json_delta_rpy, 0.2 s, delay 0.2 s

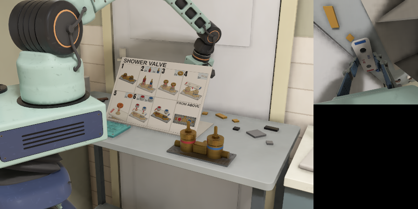R 626 270 49, -3 35 -94, -100 -10 0, 52. Base. Camera -193 -702 450, 54 78 -31, 82 -57 -1

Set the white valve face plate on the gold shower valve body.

{"arm": {"position": {"x": 8.9, "y": -40.9, "z": 8.0}, "rotation": {"roll": -0.1, "pitch": -0.1, "yaw": 3.8}, "grip": 0.34}}
